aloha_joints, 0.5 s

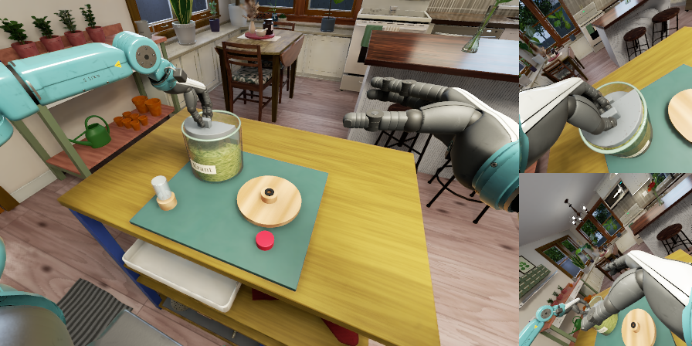R joints 55 26 -41 140 -152 69 -52, 400 27 406, 14 99 -7, 99 -15 -3, 96, tips 15 -12 123, 21 106 124, 4 106 125. L joints 101 68 -96 83 -89 55 -155, 553 414 210, -1 -22 -98, -100 -8 3, 11, tips 16 -34 124, 21 -59 125, 4 -60 125. Torso joints 448. Camera 105 35 530, 67 31 -67, 42 -91 0
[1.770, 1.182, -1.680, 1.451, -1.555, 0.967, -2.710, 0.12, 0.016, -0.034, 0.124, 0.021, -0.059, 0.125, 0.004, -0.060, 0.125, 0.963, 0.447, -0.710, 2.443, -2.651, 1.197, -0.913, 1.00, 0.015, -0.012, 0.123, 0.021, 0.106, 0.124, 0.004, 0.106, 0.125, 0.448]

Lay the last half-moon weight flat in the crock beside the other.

[1.679, 1.188, -1.698, 1.462, -1.584, 0.861, -2.699, 0.00, 0.018, -0.046, 0.121, 0.021, -0.051, 0.122, 0.004, -0.056, 0.123, 0.962, 0.448, -0.710, 2.445, -2.651, 1.197, -0.912, 1.00, 0.015, -0.012, 0.123, 0.021, 0.106, 0.124, 0.004, 0.106, 0.125, 0.448]
